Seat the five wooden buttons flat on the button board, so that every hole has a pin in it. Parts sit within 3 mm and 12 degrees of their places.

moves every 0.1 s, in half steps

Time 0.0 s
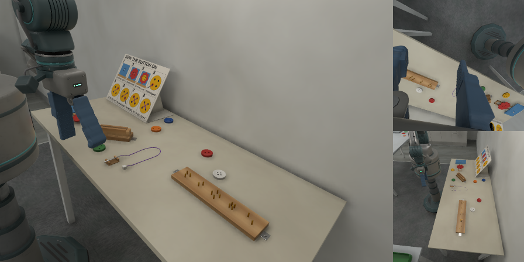C528 R434573366499600500415500553090e380437394

R497498500
B499496500
B498487500
B496474500
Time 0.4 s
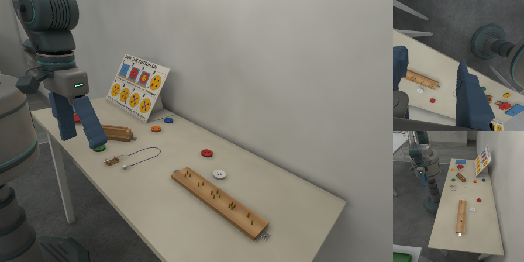C528 R437573364500600500415500553090e382437392

B494461500
B493451501
B492444501
B491440501
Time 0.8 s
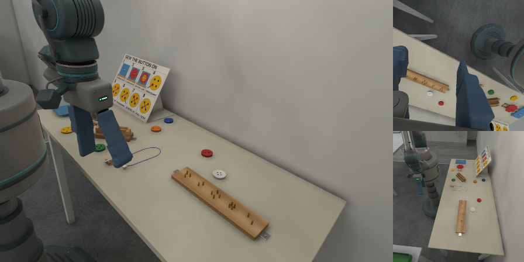C528 R454573349499600500415500552090e397437379

B491440500
B492443500
B492448501
B493457501
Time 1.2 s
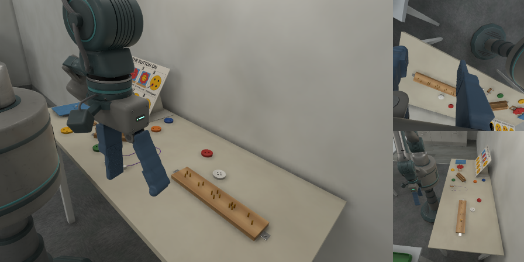C528 R472573334499600500415499552090e415437364

B495469500
B498482500
hold
hold
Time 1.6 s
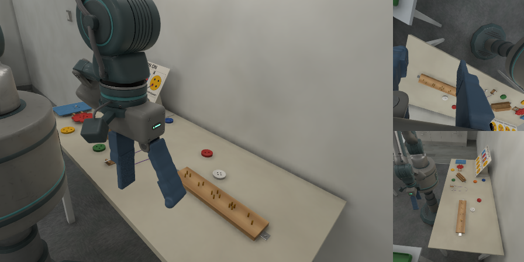C528 R476573330499600500415499552090e421436358

hold
hold
hold
hold
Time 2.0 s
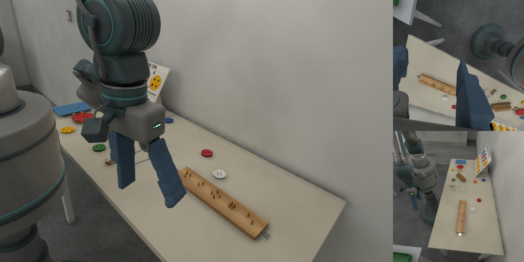C528 R477573330499600500415499552090e422437358

hold
R508508522500500500473
R521518545501502502500
R535530572
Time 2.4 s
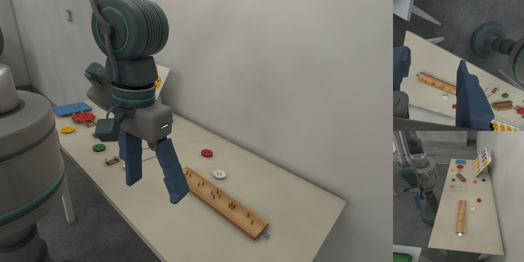C528 R480576336499600500415499553078e424438359

R542538587501502502500
R545542597
R547542596503502500500
R547540596503502500500
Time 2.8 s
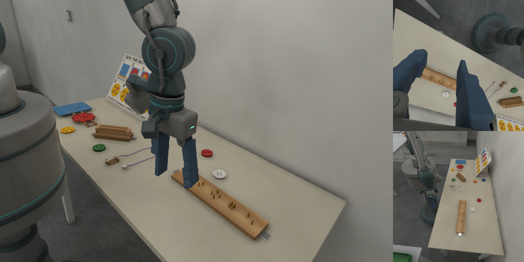C528 R490585356497600501416497554063e435443367

R545542597504502502500
R546542599
R547542596503502500500
R545540594503502500500
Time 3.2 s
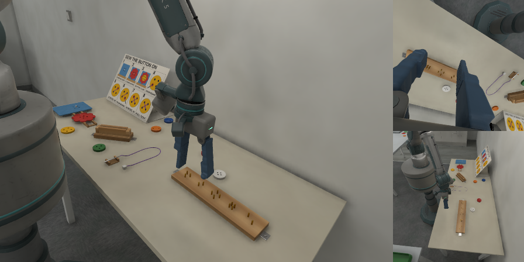C528 R500595377495600501417495556063e447452377

R544540596504502499500
R545542597504502499500
R547542596503502500500
R547542596503502500500
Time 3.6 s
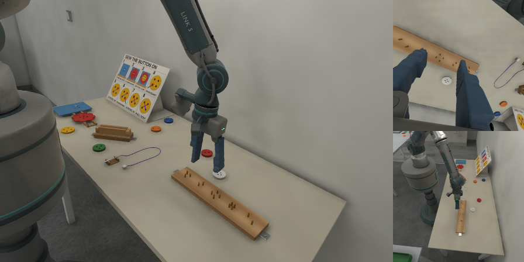C528 R510604397494600503418494557063e456462388

R547540596503502500500
R547540596503502500500
R547540596504502499500
R547542596504502499500
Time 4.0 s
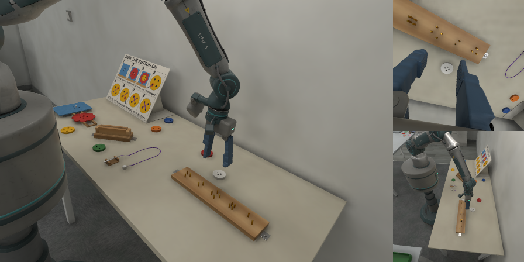C528 R520613418493600504419492558063e463475400

R545544590504502502500
R535550572504504502500
R522556546
R510546522
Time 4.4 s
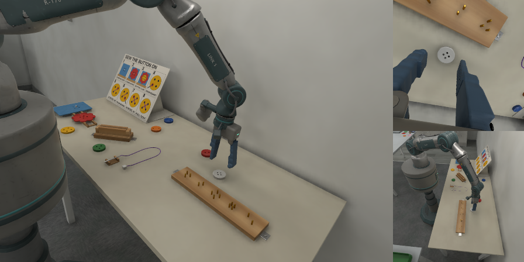C528 R526625432491599505420489559063e468491409

R502530506504502499500
R498514501
R496506498
R499500498
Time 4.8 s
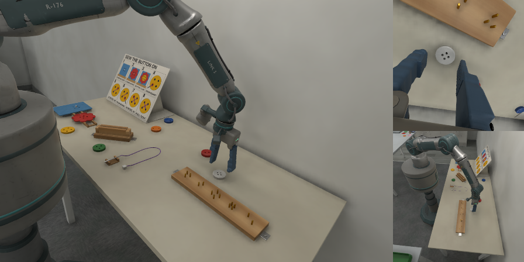C528 R527629432491599507421489560063e469495409

R499498498
hold
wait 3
R496494498
hold
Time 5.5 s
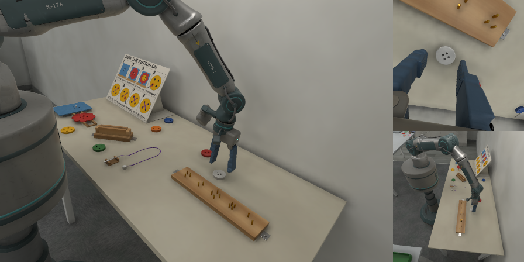C528 R527628432491599507421489560063e469495409

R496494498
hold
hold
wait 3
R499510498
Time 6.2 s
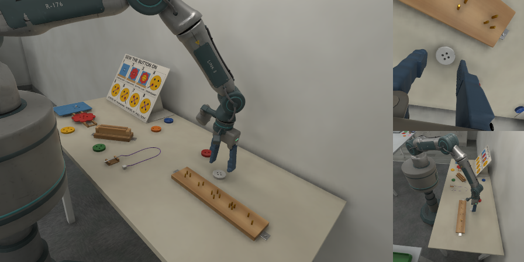C528 R527628432491599507421489560063e469495409

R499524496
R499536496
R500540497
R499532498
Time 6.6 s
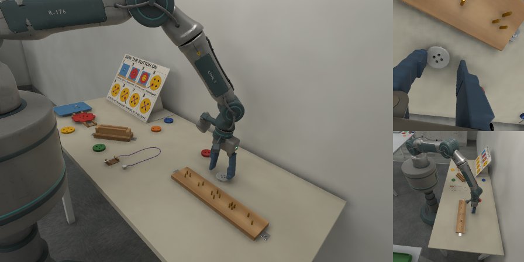C528 R527637431491599507421488560063e471501409

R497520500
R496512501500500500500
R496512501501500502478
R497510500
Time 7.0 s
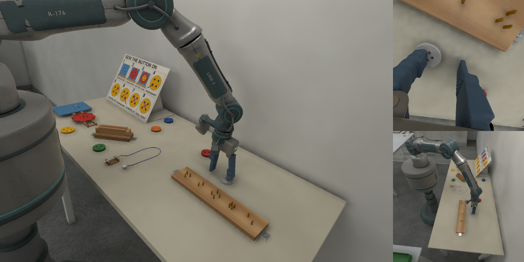C528 R527637431493600506421491560063e471503409

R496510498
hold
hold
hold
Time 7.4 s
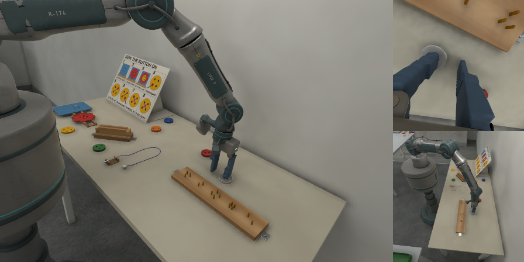C528 R528637431494600505421492560042e471503409

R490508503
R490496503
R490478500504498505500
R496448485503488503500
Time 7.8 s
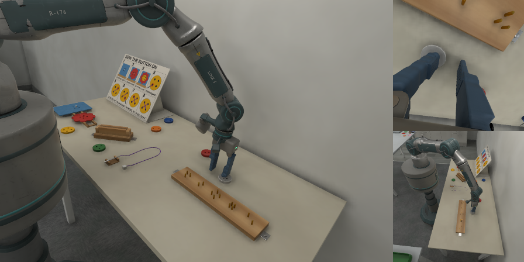C528 R527635431492599506420490559041e471501409

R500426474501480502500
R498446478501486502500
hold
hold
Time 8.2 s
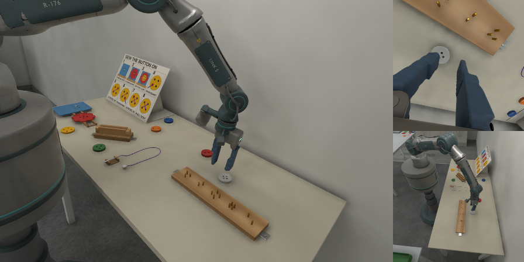C528 R528626427491599506415489552041e469494406

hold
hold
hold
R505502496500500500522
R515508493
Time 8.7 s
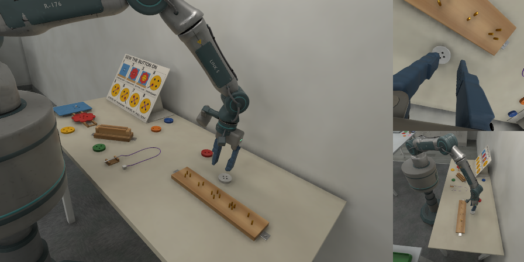C528 R529627427490599506415489552041e470495406

R517510492
R513506494
R505502496500502500500
R500500497
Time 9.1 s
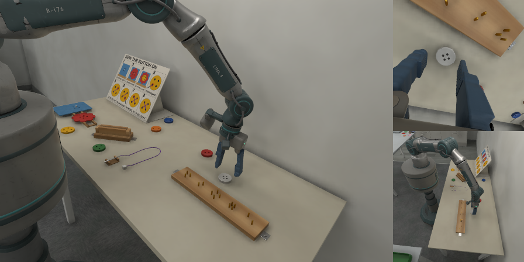C528 R531629426490599506416488553063e471499405

hold
hold
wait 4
R499516498
R499536498
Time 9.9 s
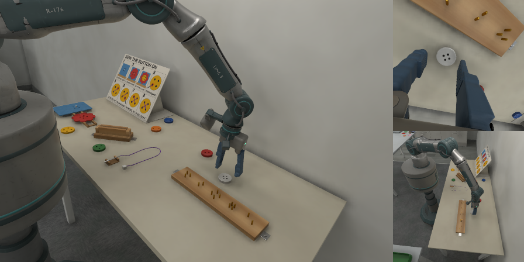C528 R532630426490599506416488553063e471500405

R496546498
R497536500500500497500
R497522500
R499508498500500497478
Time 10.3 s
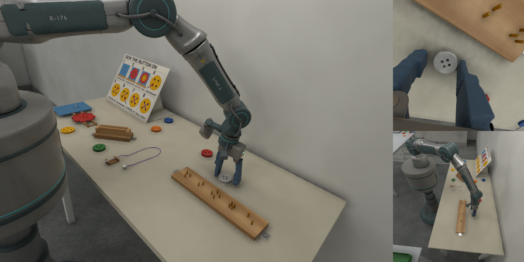C528 R532639426491599506416489553063e473507406

R499502498500500500500
hold
hold
hold
hold
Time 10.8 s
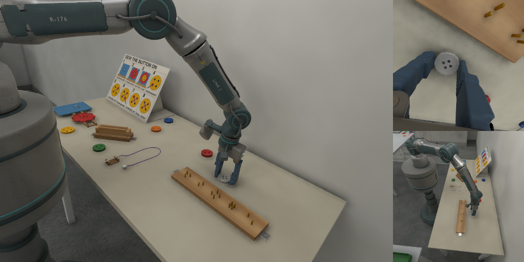C528 R532639426491599506416489553049e473507406

R499496498500500500490
hold
R497494500
R497482500
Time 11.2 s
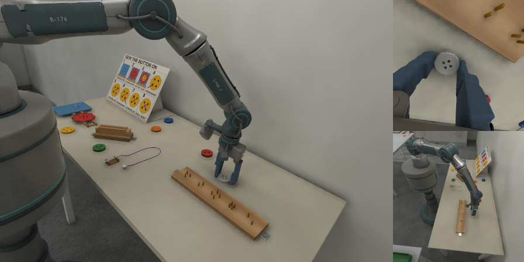C528 R532639426490599506416489553049e473507406

R497464497500498500500
R497442484500488500500
R497430474500480500500
R496448480500486500500
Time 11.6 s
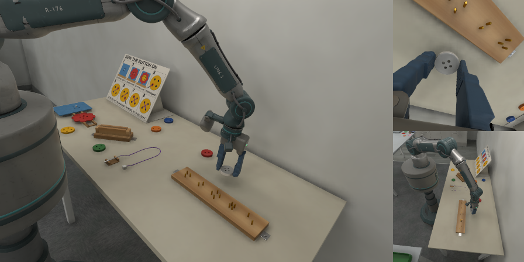C528 R532627422491599505411489545049e471498404

hold
hold
hold
R496496483500490500500
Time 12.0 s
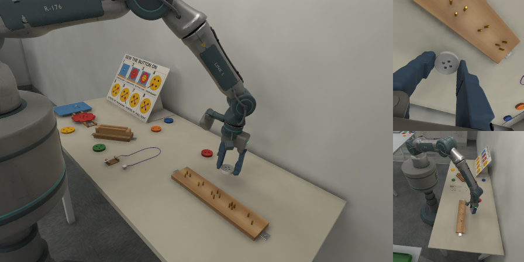C528 R532627422490599505411489544049e471497403

R495492463500478500500
R494490435500470500500
R493490415500468500500
R493490408500466500500
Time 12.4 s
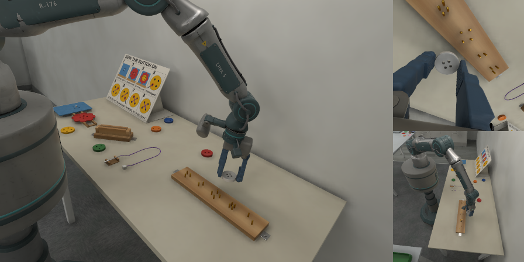C528 R532626407489599503403489523049e472495397

R491490412499464498500
R493490431497464500500
R494492448497466500500
R497494464498466501500
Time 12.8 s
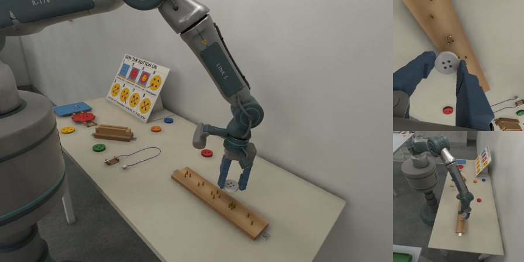C528 R531624394489599500401489497049e472492389

R497494477500468500500
R496496488500478500500
R496496495499490498500
hold
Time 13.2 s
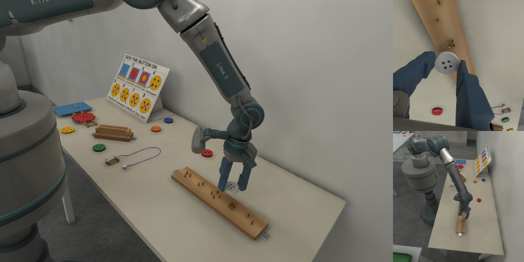C528 R531624392489599498402489483049e472492388

hold
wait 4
R498502488500498500500
R501508476
R504514466
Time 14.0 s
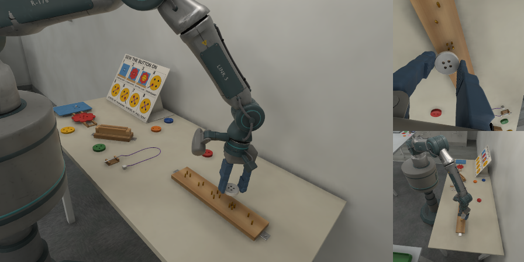C528 R531625389489599498402489482049e472493387

R505514465
R503514472
R499514480
R500514490
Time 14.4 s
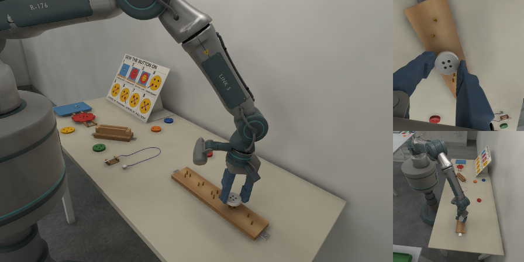C528 R532629383489599498402489483049e473496383

R497512497
R497512500
R497512500
R497512500
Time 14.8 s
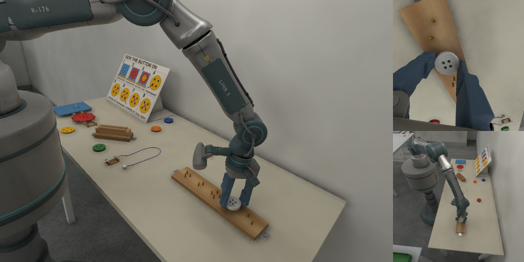C528 R532632383489599498402489483049e474499383

R497512500
R497510500
R497508500
hold
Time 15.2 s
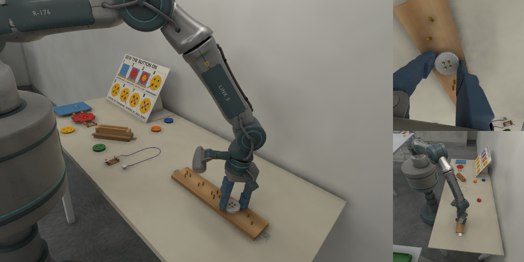C528 R532635383489599498402489483049e474501383

hold
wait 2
R497498500500500500514
R494496499500500500508
R494492499
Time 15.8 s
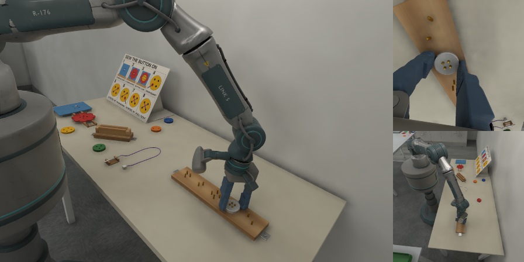C528 R532635383489599498402489483058e474501383

R497486500
R497472500
R495460507
R491450536
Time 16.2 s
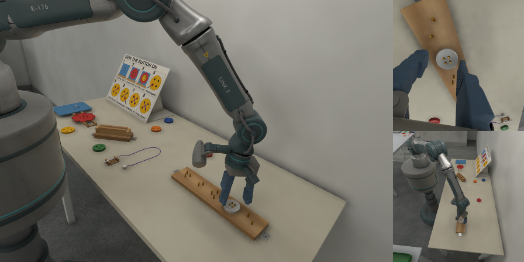C528 R532629384489599498402489483057e473497383

R484450569500502500500
R479466594500504500507
R476488604500504500500
R476504610500504500500
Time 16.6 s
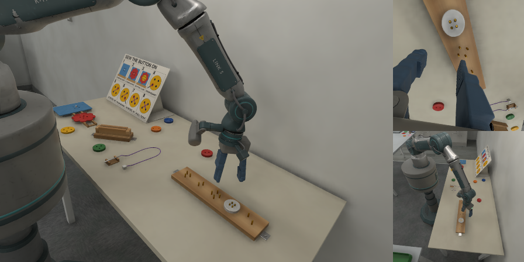C528 R528624404489599498402489485064e470490394

R476506610501504502500
R474506611503504500500
R476506610503504500500
R474508611500504500500
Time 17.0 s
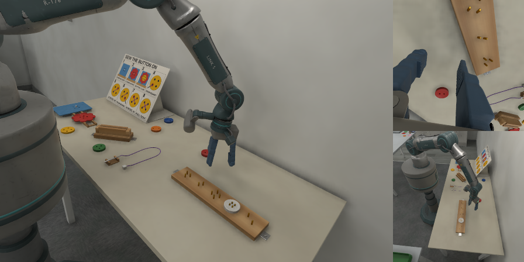C528 R523626428489599498401489488064e468492408

R476508610500504500500
R477506611503504500500
R476506607503506500500
R479504594
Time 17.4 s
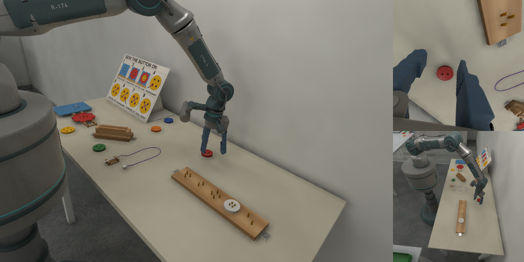C528 R518629451489599498401488492064e465496422

R482502576502504499500
R486502553502504499500
R491500533502504499500
R495498519
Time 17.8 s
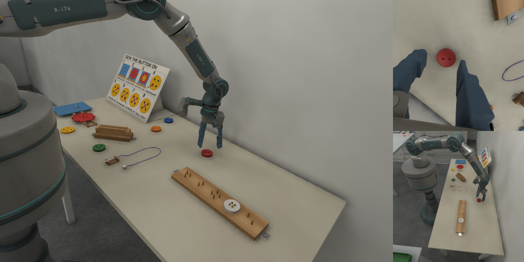C528 R515629462489599499401489494064e462499429

hold
hold
R497496500
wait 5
R499518498
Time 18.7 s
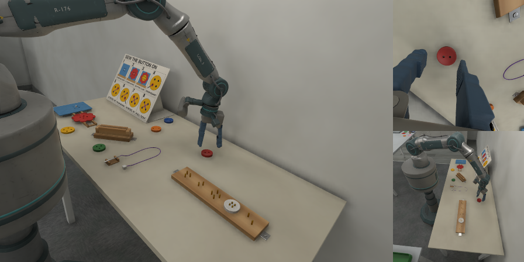C528 R515629462489599499401489494064e462499429

R497536497500502500500
R497544497
R499536498
R496524498
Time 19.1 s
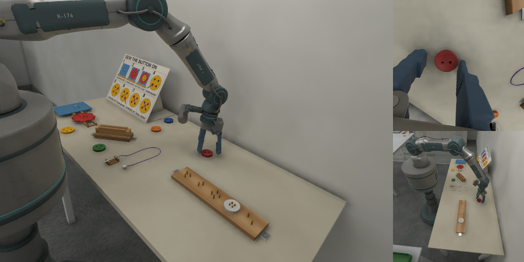C528 R516638462489599499401489495064e464506430

R497510500500500500477
hold
hold
R497496500
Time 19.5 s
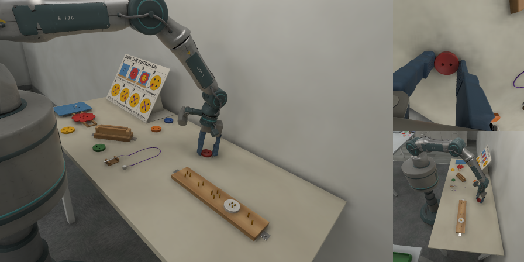C528 R516640462489599499401489495049e464508430

hold
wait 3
R499494498
R499482498
R497464497
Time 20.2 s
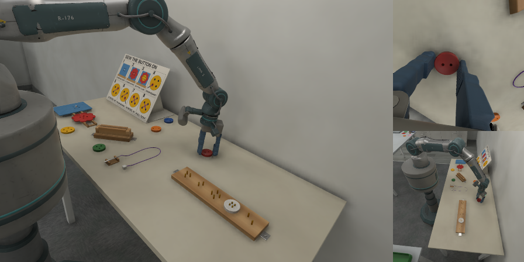C528 R516638462489599499401489495049e464507430

R494442487500498500500
R493430475500496500500
R494450479
R497480493
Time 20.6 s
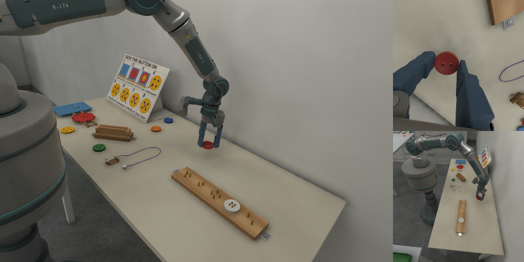C528 R515627458489599500401489494049e462496427

hold
R498498501
R496496495
R494494479
